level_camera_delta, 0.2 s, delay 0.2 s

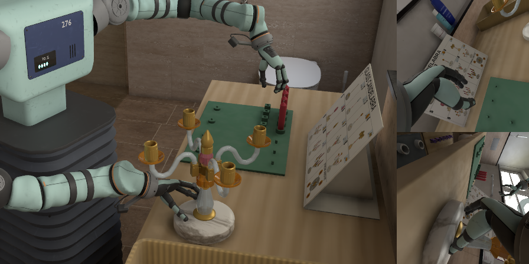R 1 781 1038, 75 59 -32, 44 -8 89, 78, tips 3 -5 104, 14 87 105, 3 84 106. L 223 594 1374, 1 100 -1, -72 2 70, 34, tips 13 -16 105, 20 -63 105, 5 -63 105. Base. Camera 818, 1 48 88, 100 -2 0

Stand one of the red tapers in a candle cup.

R500507498500501501496t510502502i504496502m500500500 L545529582501472500501t500499500i500500500m500501500 B500500500
